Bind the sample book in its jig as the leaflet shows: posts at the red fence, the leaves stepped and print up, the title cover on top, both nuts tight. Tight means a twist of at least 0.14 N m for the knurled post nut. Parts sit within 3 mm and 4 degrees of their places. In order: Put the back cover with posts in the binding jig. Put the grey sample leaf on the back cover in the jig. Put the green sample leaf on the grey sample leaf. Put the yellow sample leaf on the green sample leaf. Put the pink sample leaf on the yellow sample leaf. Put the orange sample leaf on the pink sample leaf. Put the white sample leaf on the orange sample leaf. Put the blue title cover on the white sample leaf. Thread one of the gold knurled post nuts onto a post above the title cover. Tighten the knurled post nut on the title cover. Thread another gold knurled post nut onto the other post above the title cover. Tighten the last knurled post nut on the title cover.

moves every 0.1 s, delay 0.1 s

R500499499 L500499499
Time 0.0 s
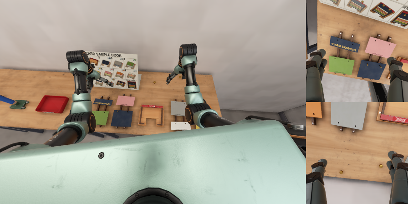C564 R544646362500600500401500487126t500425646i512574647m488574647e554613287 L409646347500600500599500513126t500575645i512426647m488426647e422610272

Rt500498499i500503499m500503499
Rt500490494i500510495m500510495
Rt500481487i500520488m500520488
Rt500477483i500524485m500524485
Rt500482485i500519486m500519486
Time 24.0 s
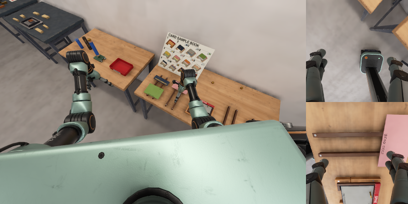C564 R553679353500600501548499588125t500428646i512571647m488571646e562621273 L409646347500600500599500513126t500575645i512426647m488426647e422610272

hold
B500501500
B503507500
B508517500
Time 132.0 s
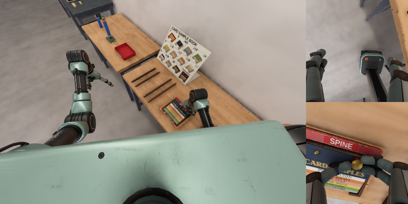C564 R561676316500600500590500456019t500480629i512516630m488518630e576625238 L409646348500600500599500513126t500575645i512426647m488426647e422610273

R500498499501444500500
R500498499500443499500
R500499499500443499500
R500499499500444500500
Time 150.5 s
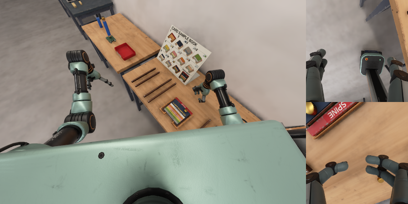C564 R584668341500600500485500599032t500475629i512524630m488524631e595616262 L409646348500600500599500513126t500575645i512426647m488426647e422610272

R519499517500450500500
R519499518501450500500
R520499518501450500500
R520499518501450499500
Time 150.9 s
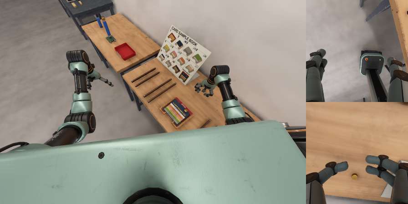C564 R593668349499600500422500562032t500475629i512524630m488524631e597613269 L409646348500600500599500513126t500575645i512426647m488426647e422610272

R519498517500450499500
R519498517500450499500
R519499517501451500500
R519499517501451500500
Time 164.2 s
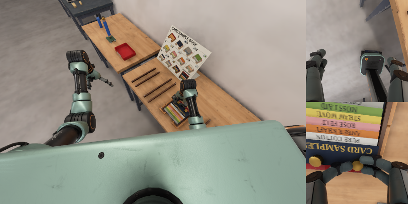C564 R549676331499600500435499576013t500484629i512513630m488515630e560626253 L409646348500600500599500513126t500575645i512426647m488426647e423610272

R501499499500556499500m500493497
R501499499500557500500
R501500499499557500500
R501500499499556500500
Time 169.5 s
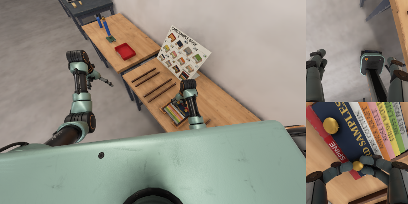C564 R549676331499600500402499482013t500484629i512513630m488515631e560626253 L409646348500600500599500513126t500575645i512426647m488426647e422610272

R500499499500556500500
R500499499499556500500
R501499499499556500500
R501500499500556500500
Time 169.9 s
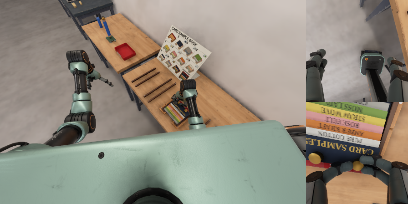C564 R549676331499600500429500570013t500484629i512513630m488515631e560626253 L409646348500600500599500513126t500575645i512426647m488426647e422610273

R501500499500556500500
R501499499500556500500
R501499499499556500500
R501500499499555500500t500506497m500492497
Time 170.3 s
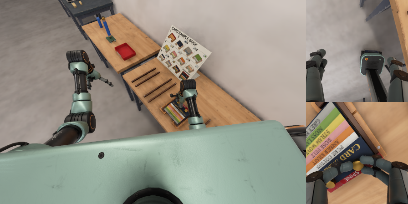C564 R549676331499600500496500600013t500484629i512513630m488515631e560626252 L409646348500600500599500513126t500575645i512426647m488426647e423610272

R501500499500557500500
R501500499500557500500
R501500498500556500500m500493497
R501500498499556500500
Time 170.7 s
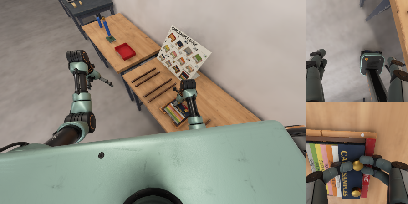C564 R549676331500600500572500569013t500484629i512513630m488515631e560626253 L409646348500600500599500513126t500575645i512426647m488426647e423610272

R501500498499557500500
R501500498500556500500
R501500498500557500500i500495497
R501500498500556500500t500503499i500498499m500497499
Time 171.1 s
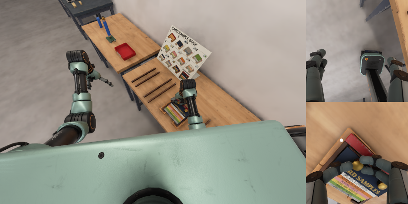C564 R549676332500600500598500480013t500484629i512513630m488515631e560626253 L409646347500600500599500513126t500575645i512426647m488426647e423610272

R501500498500556500500t500499500i500501500m500501500
R500499497500530500500t500498500i500502500m500502500
R500499498500486501500t500497500i500503500m500503500
R500499498500455501500t500497500i500504500m500504500
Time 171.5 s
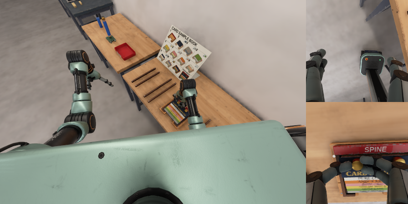C564 R549676332500600500563500422015t500482630i512513630m488515631e560626253 L409646347500600500599500513126t500575645i512426647m488426647e422610272

R500498499501445500500t500495500i500507500m500505500
R500497499501444500500
R500498499500444500500t500499500
R500498499500443500500
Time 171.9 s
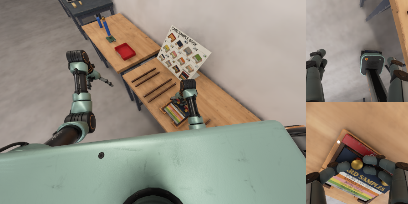C564 R549676331499600500599501486026t500477630i512520630m488520631e560626253 L409646348500600500599500513126t500575645i512426647m488426647e422610272

R500498499501445500500
R501499499501443500500
R501499499500444500500
R501499499500444500500
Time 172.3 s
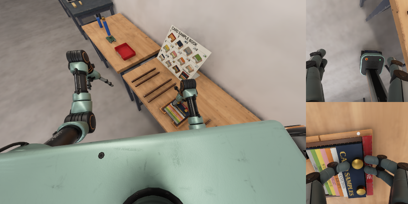C564 R549676331500600500582500557027t500477630i512522630m488521631e560626252 L409646348500600500599500513126t500575645i512426647m488426647e422610272

R500499499500444500500
R500499499500443500500
R500499499501444500500
R501499499501444500500
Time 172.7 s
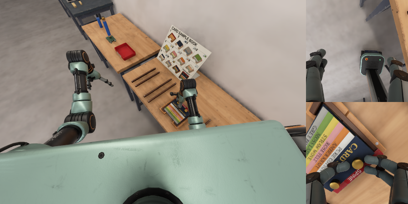C564 R549676331500600500500500600027t500478630i512522630m488521631e560626253 L409646348500600500599500513126t500575645i512426647m488426647e422610272

R501499499500444500500
R501499500500444500500
R501500500500444500500
R500500499500443500500
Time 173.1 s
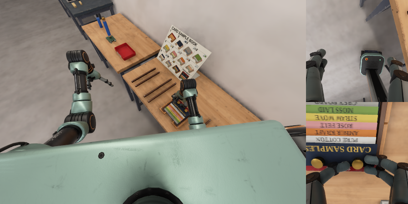C564 R549676331500600500425500567027t500478630i512522630m488521631e560626253 L409646348500600500599500513126t500575645i512426647m488426647e422610272

R500499499500443500500
R500499499500444500500
R500500499501443500500t500507500i500495501m500495500
R500501499501444500500
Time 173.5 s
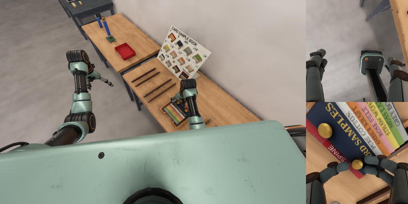C564 R549676331500600500401500487027t500478630i512522630m488521631e560626253 L409646348500600500599500513126t500575645i512426647m488426647e422610272

R500501499500443500500i500495500m500495500
R500500499500444500500t500498500i500494500m500494500
R500500499500452500500t500500498i500498498m500498498
R500500499500474500500t500506496i500495497m500495497
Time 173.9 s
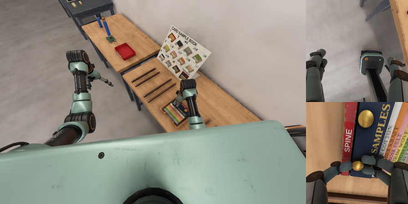C564 R549676332500600500436500423017t500483630i512517631m488516631e560626253 L409646348500600500599500513126t500575645i512426647m488426647e422610272

Rt500510494i500495496m500495496
Rt500507496i500497498m500497498
Rt500507497i500495498m500495498
R501499498500509500500m500494498
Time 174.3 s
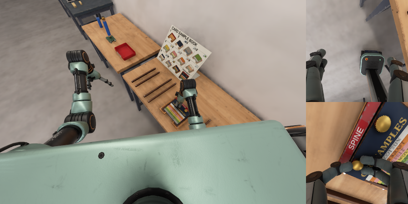C564 R549677331499600500465499406014t500484628i512514629m488515630e560626253 L409646348500600500599500513126t500575645i512426647m488426647e422610272

R501499498500530500500
R500499498500548500500t500507497i500494498
R500499499500556500500t500508496i500494497m500493497
R500499499500557500500t500509496i500493497m500492497
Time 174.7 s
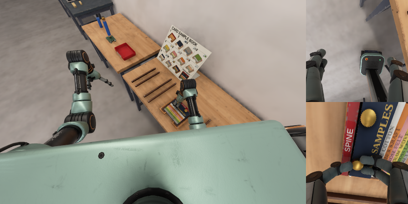C564 R549676331499600500431499428013t500484629i512514630m488515630e560626253 L409646347500600500599500513126t500575645i512426647m488426647e422610272

R500499499500557500500t500509495m500492496
R500499499500556500500t500509496
R500499499500556500500t500508496m500493496
R500499499500556499500
